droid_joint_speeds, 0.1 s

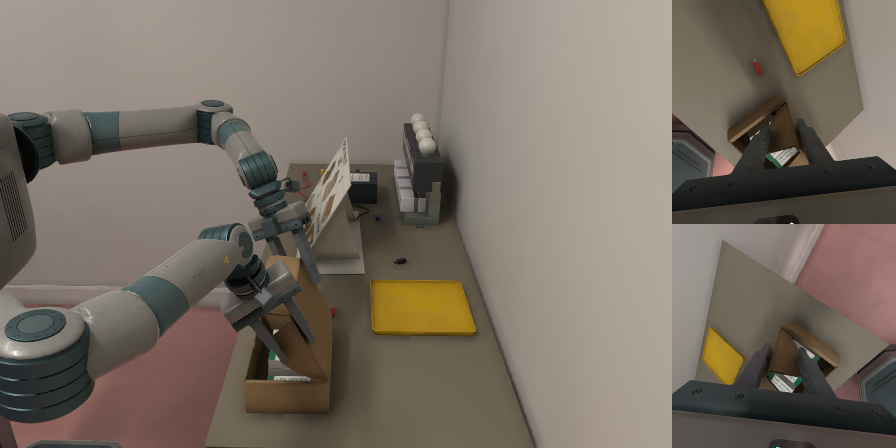R joints 86 35 -91 107 68 -67 -38, 678 -91 157, 38 24 -90, -83 -34 -44, 51. L joints 86 41 -91 108 -111 66 -41, 677 135 158, 38 -23 -90, 83 -33 44, 50. Torso joints 639. Base. Camera 776 -962 817, -2 90 -43, 100 3 0

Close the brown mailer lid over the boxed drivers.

[-0.01, 0.01, -0.02, -0.17, 0.56, -0.06, -0.27, 0.61, 0.03, 0.04, -0.09, -0.13, 0.57, -0.02, -0.24, 0.61, -0.018, 0.000, 0.000, 0.00]
